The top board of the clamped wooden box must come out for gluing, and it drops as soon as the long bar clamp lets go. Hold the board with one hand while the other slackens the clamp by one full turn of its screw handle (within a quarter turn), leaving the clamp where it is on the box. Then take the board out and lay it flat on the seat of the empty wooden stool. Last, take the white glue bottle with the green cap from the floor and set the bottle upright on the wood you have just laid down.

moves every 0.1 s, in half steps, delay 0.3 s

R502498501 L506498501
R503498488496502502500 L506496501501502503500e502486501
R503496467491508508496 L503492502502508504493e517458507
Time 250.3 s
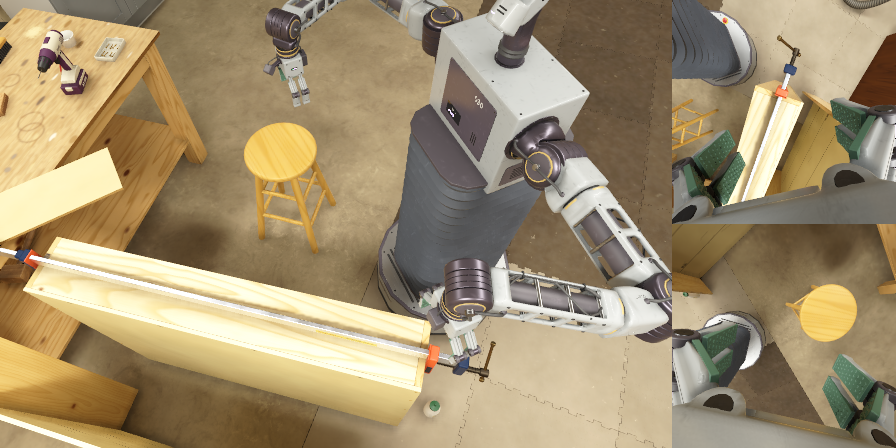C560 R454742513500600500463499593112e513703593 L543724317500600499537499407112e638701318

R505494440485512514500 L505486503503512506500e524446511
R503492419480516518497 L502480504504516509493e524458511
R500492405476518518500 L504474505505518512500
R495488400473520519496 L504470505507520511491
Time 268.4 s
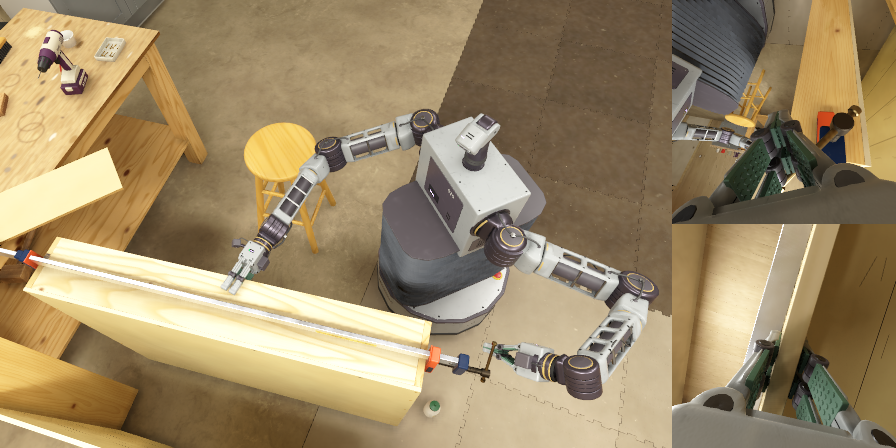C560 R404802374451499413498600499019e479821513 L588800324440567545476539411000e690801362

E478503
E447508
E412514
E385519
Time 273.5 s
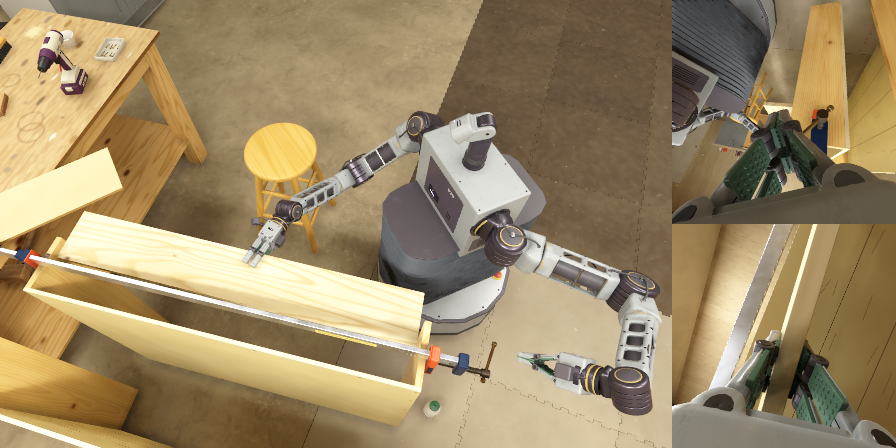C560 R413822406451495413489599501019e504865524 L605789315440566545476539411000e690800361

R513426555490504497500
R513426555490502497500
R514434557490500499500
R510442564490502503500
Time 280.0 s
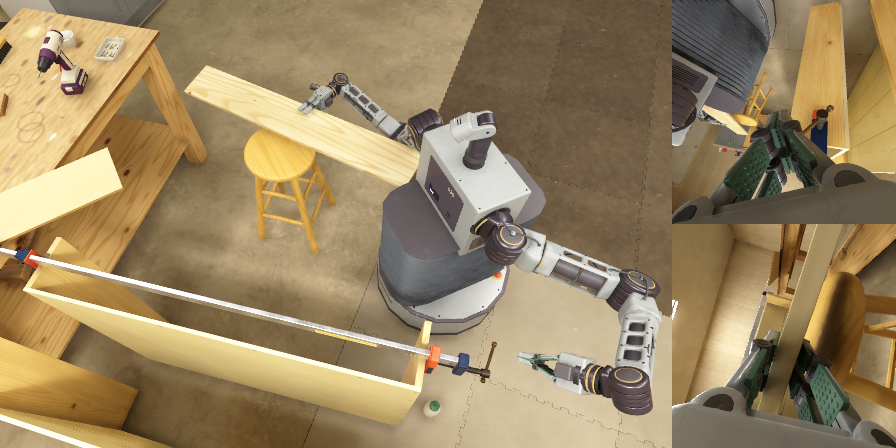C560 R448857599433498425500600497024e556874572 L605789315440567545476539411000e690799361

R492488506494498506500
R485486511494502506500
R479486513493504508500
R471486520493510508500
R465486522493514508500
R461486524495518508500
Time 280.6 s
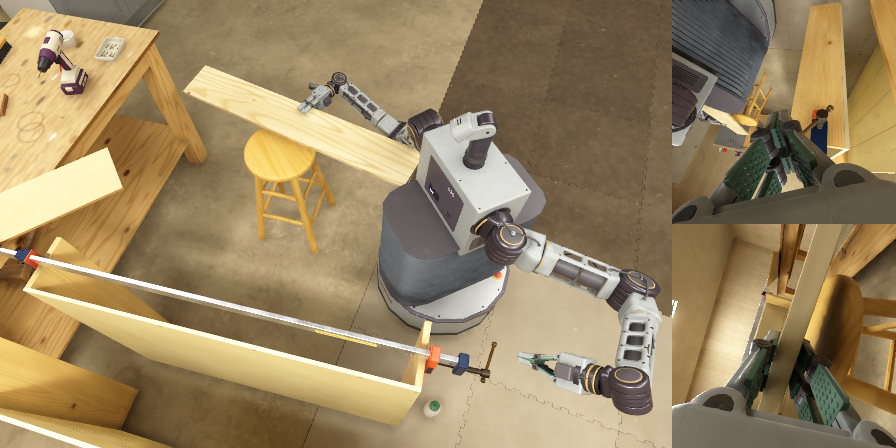C560 R447857600434498425501600497024e554872573 L605789315440567545476539411000e690799361

R463486520495516508500
R467486516494514506500
R471486512494512506500
R474486508495514508500
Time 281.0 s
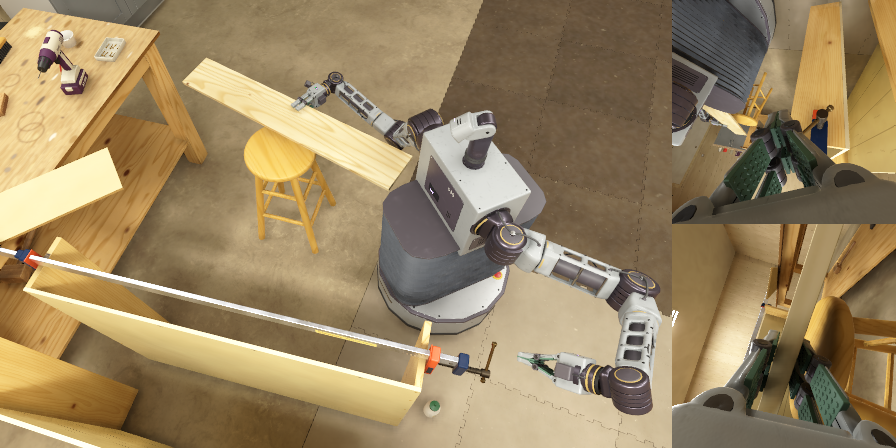C560 R438857606427497432499600496024e550871574 L605789315440567545476539411000e690799361

R480486503495516508500
R486486497496516508500
R494486492496512508500
R501488486497512510500
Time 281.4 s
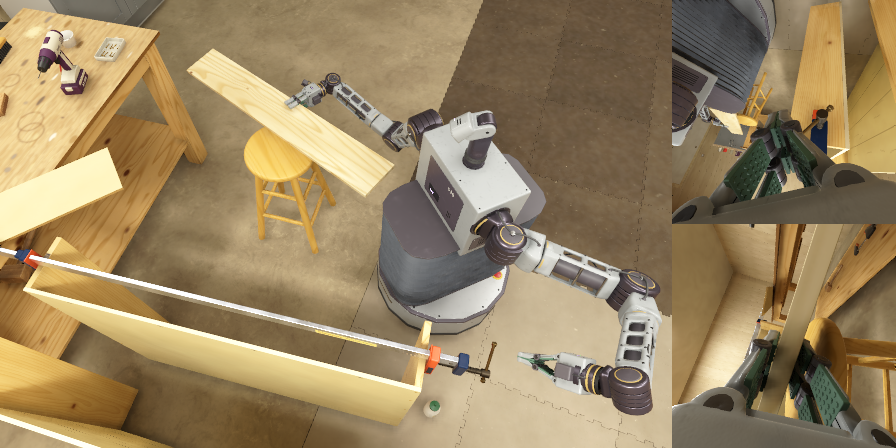C560 R431857609419497441500600496024e548872572 L605789315440567545476539411000e690799361

R509486479497512510500
R516488475497512510500e517530453
R522486471497512510500e521530449
R528490466497510510500e529528446
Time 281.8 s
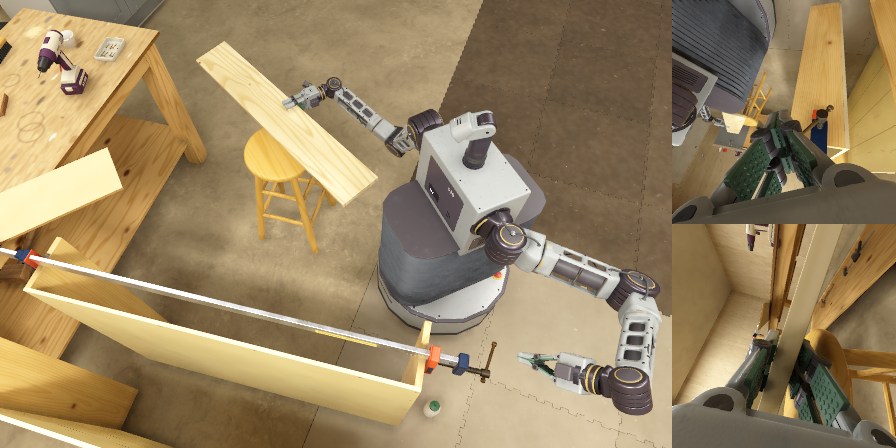C560 R429857608412497453499600496024e551876567 L605789315440567545476539411000e690799361

R534490464497510510500e533526444
R540492461496508508500e534524440
R544492461498508508500
R546494463499506510500
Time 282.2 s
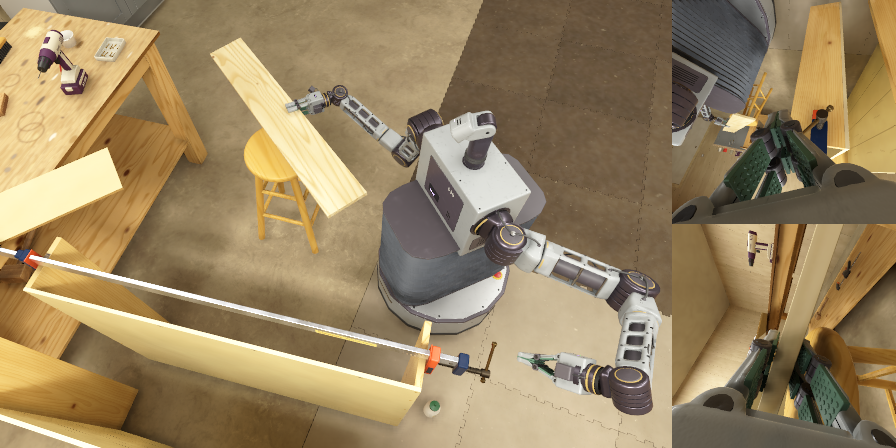C560 R433858603407497465498600496024e559882558 L605789315440567545476539411000e690800361

R546496463499506512500
R546496463499504510500
R544496465498504508500
R542496469498502508500
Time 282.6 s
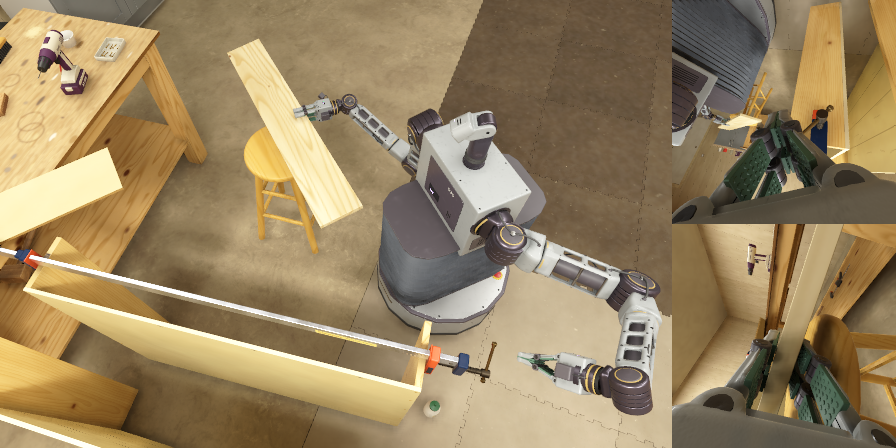C560 R441859595403498474499600496024e569886546 L605789315440567545476539411000e690799361

R538496474501500510500
R535496476501500510500
R531498478501500510500
R525498482
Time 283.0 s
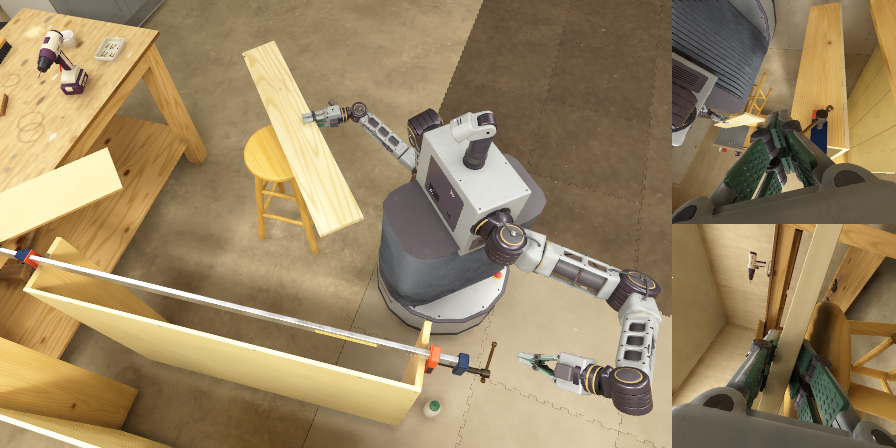C560 R450861590402498480498600496024e579887535 L606789315440567545476539411000e690799361

R521498487498500508500
R515502489
R510506493500500506500e511498489
R504510496e514496499
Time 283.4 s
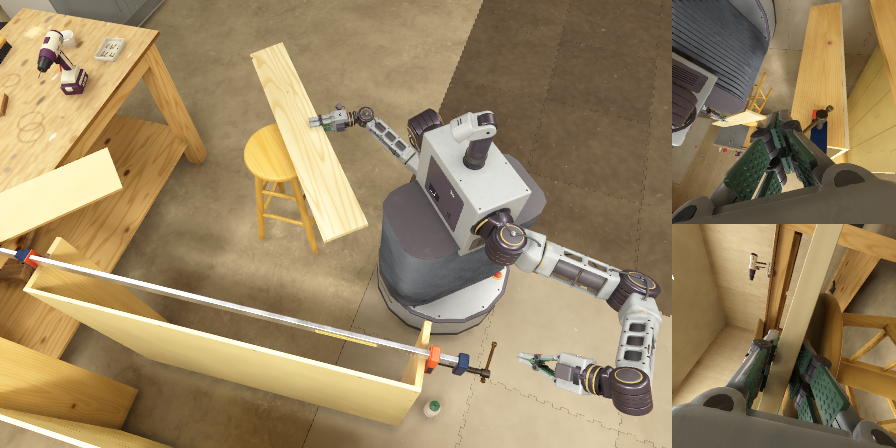C560 R457863586402497483498600497024e585887528 L606789315440567545476539411000e690799361

R502510498502500506500e512496501 L504498500
R502510498500498506500
R502508498500496504500
R502506500498498502500
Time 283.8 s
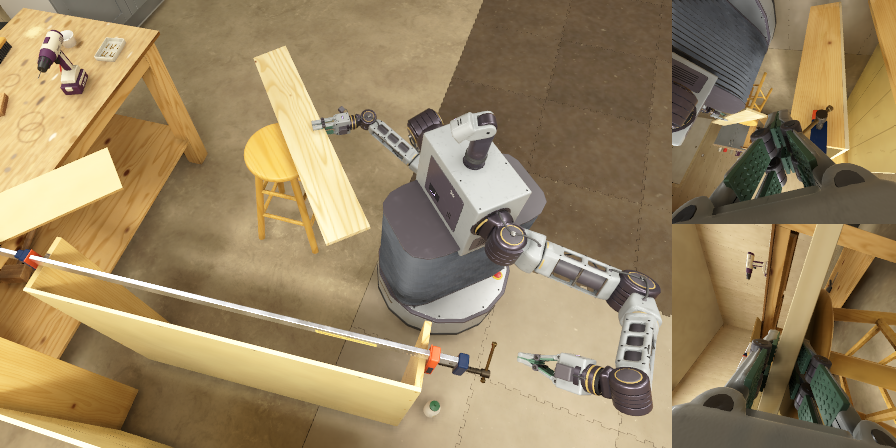C560 R459867584401499484500600497024e589886527 L605789315440567545476539411000e690799360

R500504500
R500502500
R502500500498500504500
hold
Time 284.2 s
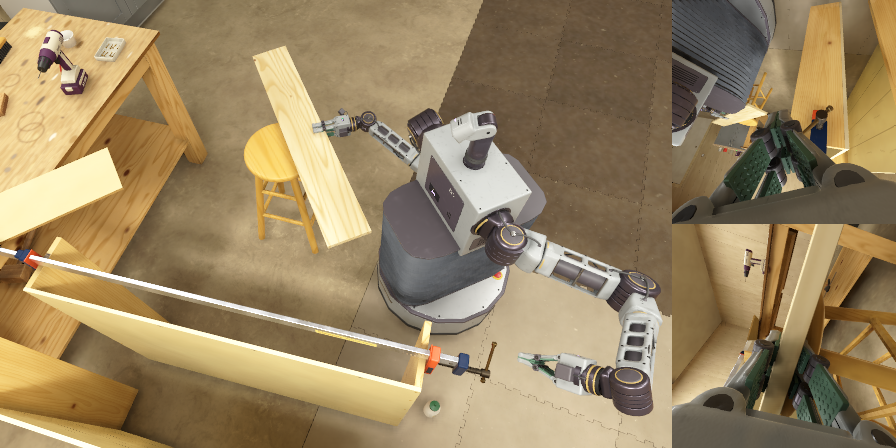C560 R460870584402500482501600498019e590885528 L606789315440567545476539411000e690799360

hold
hold
R502494500
L502502500500500500510
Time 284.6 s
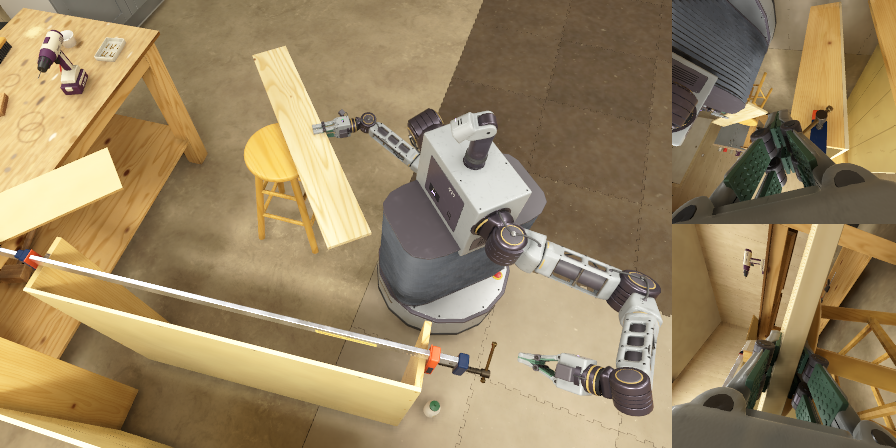C560 R460872584402499483500600499019e590885527 L606789315440567545476539411000e690799361

R498496500498500500500 L498522492494504498507
R496498498 L493546484488508495510
R496498498 L488574475482512493500
R496504498498500500526 L486594469475514489514
L484604467473518488500
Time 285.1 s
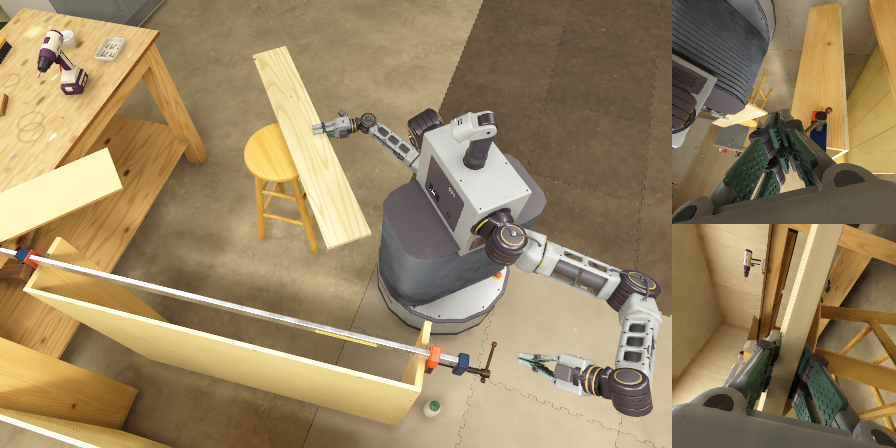C560 R460872584402499483499600499019e590886527 L606790314441567545476539411001e690800360

R496504500 L482604469471518488508
R494508500498500498500 L482604471471518488500
L484604473471518488509
R496506500 L484604473471520488500
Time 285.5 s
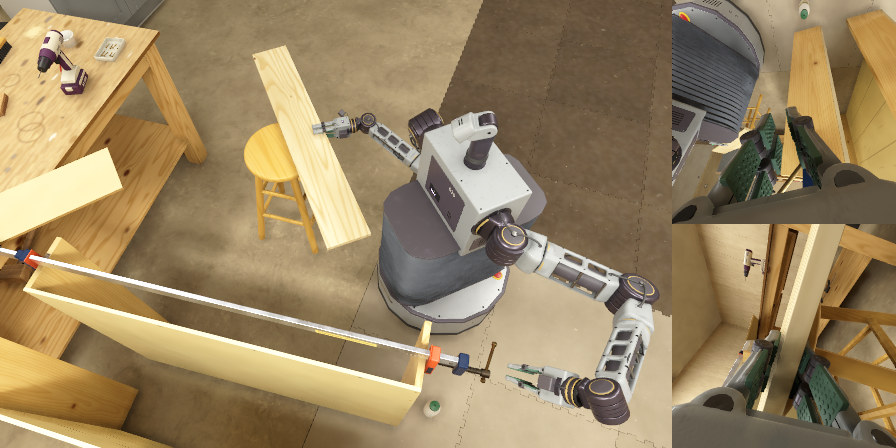C560 R459872584402499483499600499027e590886527 L602810308451578539468526409018e689801358

R498504500 L482604475471522488510
R508504502500500498500 L483604477471522486500e493500484
R524502505502500496500 L483604479471522486510e491500485
R547502507504498494500e555478519 L485604481471522488500e489498485
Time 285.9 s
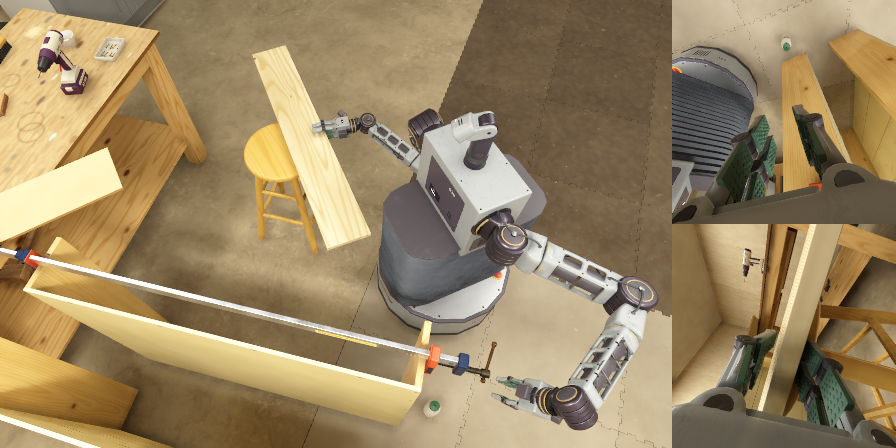C560 R459872583402500482500600498043e589886527 L599830302461587530458513410034e688802357

R563496510503496490494e572466530 L485602485473524488511e489492483
R565494514503494488500e564466530 L485600489473524488500e487492481
R555494517503492484484e548474529 L485600491473524488510e483492477
R529492516505490482500e529476550 L486596493473524488500e480492475
